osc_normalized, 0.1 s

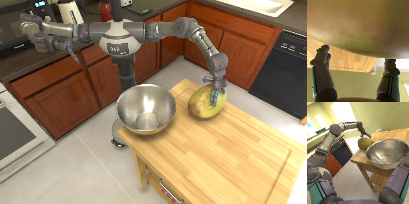R 308 -89 1239, 11 99 -7, 95 -13 -29, 83, tips 0 -72 80, 8 71 82, -8 71 82. L 416 473 1039, 25 23 -94, -72 69 -2, 83, tips 0 50 96, 8 -49 97, -8 -49 97. Camera 937 179 1621, -65 0 -76, 2 100 -1

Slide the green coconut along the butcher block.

[-0.020, 0.057, -0.032, -0.046, -0.004, 0.000, -1.00, 0.000, 0.017, 0.011, 0.000, -0.017, 0.011, 0.000, -0.017, 0.011, -0.031, -0.030, 0.001, -0.011, 0.011, 0.026, -1.00, 0.000, 0.000, 0.000, 0.000, 0.000, 0.000, 0.000, 0.000, 0.000]
